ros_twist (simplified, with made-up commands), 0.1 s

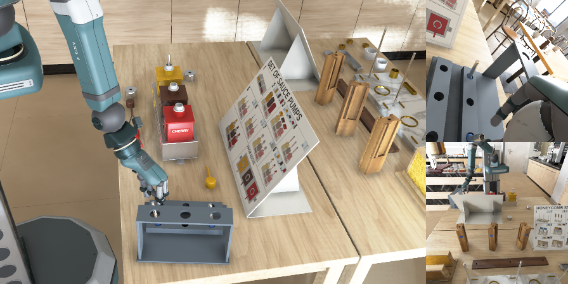R 300 -440 908, 0 0 -100, 45 -89 0, 12, tips 15 28 124, 15 66 125, 7 43 74. Base. Camera 24 -1144 1723, 41 65 -64, 88 -48 7

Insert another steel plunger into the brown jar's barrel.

twist: {linear: {x: -0.006, y: -0.003, z: -0.066}, angular: {x: 0.00, y: 0.00, z: 0.00}}
gripper: {position: 0.012}
thumb: {thumb_x: 0.000, thumb_y: 0.000, thumb_z: 0.000}
index: {index_x: 0.000, index_y: 0.000, index_z: 0.000}
middle: {middle_x: 0.000, middle_y: 0.000, middle_z: 0.000}
cmd_vel: {linear: {x: 0.000, y: 0.000}, angular: {z: 0.00}}
